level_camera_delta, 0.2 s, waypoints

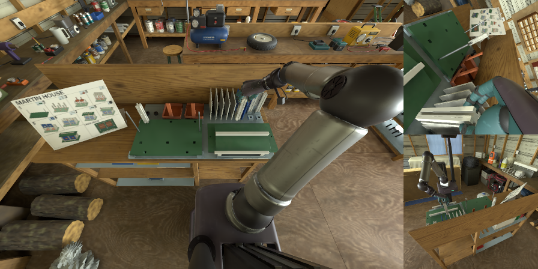R 220 488 548, -6 93 37, -100 -6 -1, 20, tips 15 28 124, 23 62 125, 7 63 125, -10 43 56, -22 42 51. Base. Head 0 56. Camera 723, 0 83 56, 100 0 0

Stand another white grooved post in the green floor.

R434501498497500503485t502518495i499491497m499490496r500500501l500500500
